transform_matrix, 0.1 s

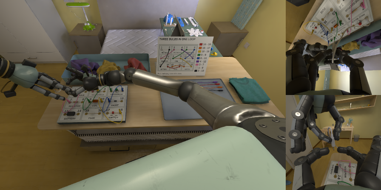R 559 213 284, 7 100 0, 100 -7 0, 18, tips 0 -19 129, 23 99 132, 0 17 131, -23 101 131. L 557 236 310, 23 -45 -86, 89 45 0, 5, tips 0 13 144, 23 -77 145, 0 -10 146, -23 -78 145. Base. Head -19 54. Camera 125 -20 684, 55 -19 -81, -32 -95 0
right matrix: 0.000 0.997 0.073 0.559 0.000 -0.073 0.997 0.213 1.000 0.000 0.000 0.284; gripper: 0.018; thumb: 0.000 -0.019 0.129; index: 0.023 0.099 0.132; middle: 0.000 0.017 0.131; ring: -0.023 0.101 0.131
left matrix: -0.386 0.894 0.227 0.557 0.773 0.448 -0.450 0.236 -0.504 0.002 -0.864 0.310; gripper: 0.005; thumb: 0.000 0.013 0.144; index: 0.023 -0.077 0.145; middle: 0.000 -0.010 0.146; ring: -0.023 -0.078 0.145
base: 0.000 0.000 0.000
head: -0.323 0.944

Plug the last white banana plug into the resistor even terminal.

right matrix: -0.116 0.991 0.066 0.560 0.067 -0.058 0.996 0.171 0.991 0.120 -0.060 0.282; gripper: 0.019; index: 0.023 0.102 0.130; middle: 0.000 0.016 0.130; ring: -0.023 0.103 0.129
left matrix: -0.386 0.894 0.228 0.557 0.773 0.448 -0.449 0.235 -0.503 0.002 -0.864 0.311; gripper: 0.000; thumb: 0.000 0.004 0.141; middle: 0.000 0.007 0.139
head: -0.321 0.944
